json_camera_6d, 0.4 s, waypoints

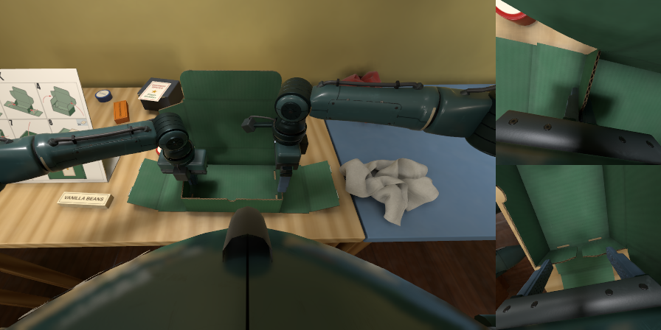R 84 13 553, 0 62 78, 2 -78 62, 98. L -157 42 618, 0 53 85, 100 2 -2, 2. Base. Head 0 52. Camera 528, 0 -62 -79
{"right": {"position": [0.084, 0.013, 0.553], "rotation": [-1.000, -0.015, 0.012, 0.020, -0.784, 0.621], "gripper": 0.098}, "left": {"position": [-0.157, 0.042, 0.618], "rotation": [0.024, -0.848, 0.529, 1.000, 0.019, -0.015], "gripper": 0.002}, "base": [0.000, 0.000, 0.000], "head": [-0.001, 0.908]}

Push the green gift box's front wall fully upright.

{"right": {"position": [0.083, 0.019, 0.559], "rotation": [-1.000, -0.015, 0.013, 0.020, -0.773, 0.634], "gripper": 0.098}, "left": {"position": [-0.160, 0.042, 0.614], "rotation": [0.024, -0.824, 0.566, 1.000, 0.018, -0.016], "gripper": 0.026}, "base": [0.000, 0.000, 0.000], "head": [0.000, 0.906]}
